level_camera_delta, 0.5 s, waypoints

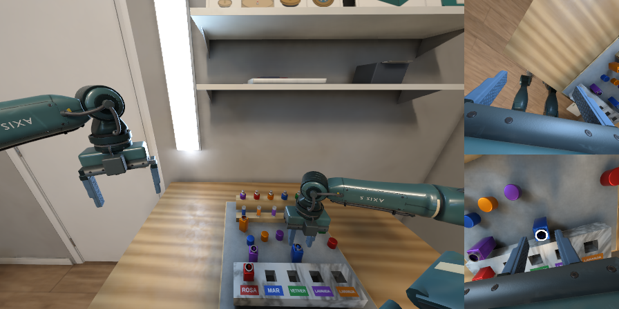R 212 443 335, 0 100 0, 100 0 -8, 44. L -246 236 304, 0 100 0, 91 0 41, 110. Base. Camera 541, 0 40 92, 100 0 0

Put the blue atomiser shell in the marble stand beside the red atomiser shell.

R500542500500503500500 L500500500 B500500500
